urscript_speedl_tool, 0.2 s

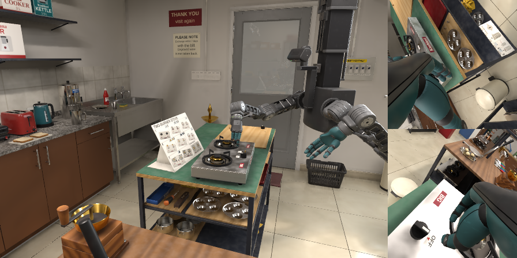R 252 474 1438, -2 100 -4, -20 -4 -98, 14, tips 15 26 124, 15 68 125, 6 43 74, -10 41 66. L 515 391 1020, -70 64 -31, 6 -38 -92, 96, tips 15 12 123, 21 -106 124, 4 -106 125, -13 -107 122. Base. Camera 1496, 0 26 97, 100 0 0

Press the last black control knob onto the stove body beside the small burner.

speedl(in_tool([0.011, -0.068, -0.009, 0.00, 0.00, 0.02]), a=5) # right
rq_move(214) # right
set_thumb([0.000, -0.006, 0.000]) # right
set_index([0.000, 0.000, 0.000]) # right
set_middle([0.000, 0.000, 0.000]) # right
set_ring([0.000, 0.000, 0.000]) # right
speedl(in_tool([0.000, 0.000, 0.000, 0.00, 0.00, 0.00]), a=5) # left
rq_move(0) # left
set_thumb([0.000, 0.000, 0.000]) # left
set_index([0.000, 0.000, 0.000]) # left
set_middle([0.000, 0.000, 0.000]) # left
set_ring([0.000, 0.000, 0.000]) # left
set_base([0.000, 0.000, 0.00])
